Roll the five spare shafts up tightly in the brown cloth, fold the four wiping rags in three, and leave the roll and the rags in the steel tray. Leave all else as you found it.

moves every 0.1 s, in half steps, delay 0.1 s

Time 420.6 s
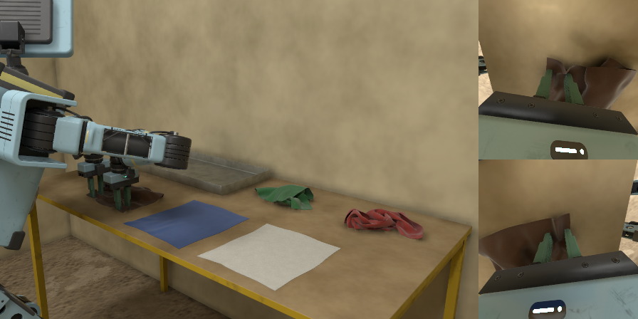C515 R400641617500600500435500424025e453577561 L368641648500600500566500576025e307576694

R500504500500500500493 L498504500500500502493
hold
L500506502500500500500
hold
R502504500500500500496 L500504500500500500497
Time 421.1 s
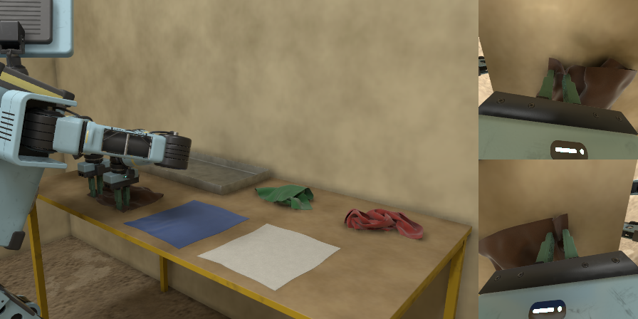C515 R400641617500600500435500424018e453577561 L368641648500600500566500576018e307576693

hold
hold
hold
R500504500500500500495 L500504502500500500495
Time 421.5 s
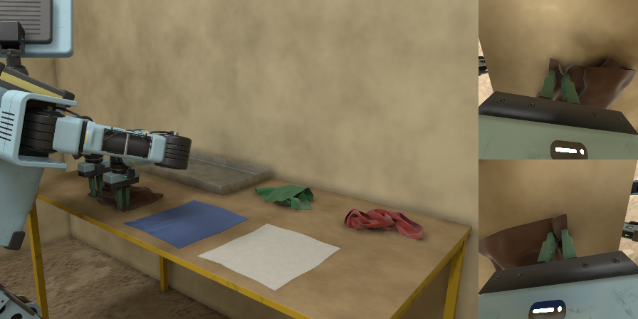C515 R400641617500600500435500424015e453577561 L368641648500600500566500576015e307576693

hold
hold
hold
R500504500500500500497 L500504500500500500497
L500504500500500500497
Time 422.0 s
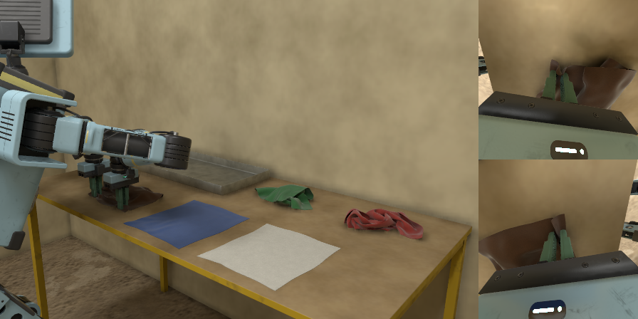C515 R400641617500600500435500424004e453577561 L368641648500600500566500575006e307576693

R502504500500500500505 L500506500500500500503
hold
R500504500500500500497 L500504502500500500497
R500504500500500500497
